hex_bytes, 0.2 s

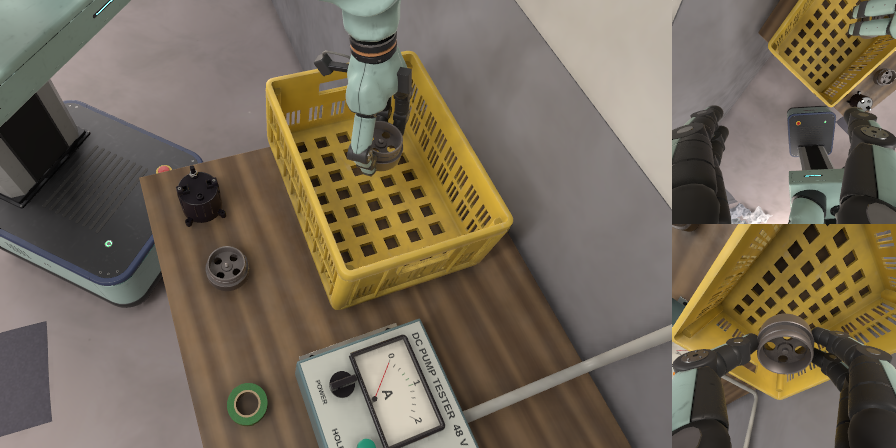R 133 628 480, 21 97 -10, 41 1 91, 64, tips 0 -43 176, 15 44 178, -15 43 178. L 85 423 760, 0 100 0, -41 0 -91, 152, tips 0 92 177, 15 -91 178, -15 -91 178. Camera 847, 9 88 47, 99 -10 0

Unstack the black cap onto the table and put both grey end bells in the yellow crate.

7C88928A2800800800AD2800800800800800800800800800800800800800800800000800800800800800800800800800
